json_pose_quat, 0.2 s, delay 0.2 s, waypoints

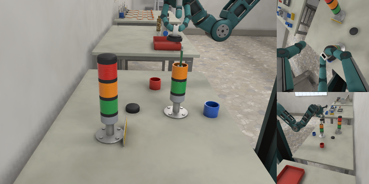R 441 321 308, -6 64 -76, 8 -76 -65, 44, tips 0 -60 153, 14 8 153, -13 8 154. Base. Camera 419 1092 424, 16 -89 -42, -98 -19 2
{"arm": {"position": [0.441, 0.321, 0.308], "rotation": [0.345, -0.937, -0.050, 0.015], "gripper": 0.044, "thumb": [0.000, -0.060, 0.153], "index": [0.014, 0.008, 0.153], "middle": [-0.013, 0.008, 0.154]}, "base": [0.000, 0.000, 0.000]}

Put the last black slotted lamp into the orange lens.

{"arm": {"position": [0.416, 0.349, 0.311], "rotation": [0.342, -0.934, -0.095, 0.036], "gripper": 0.030, "thumb": [0.000, -0.059, 0.152], "index": [0.005, 0.003, 0.151], "middle": [-0.011, 0.007, 0.150]}, "base": [-0.001, 0.000, 0.000]}
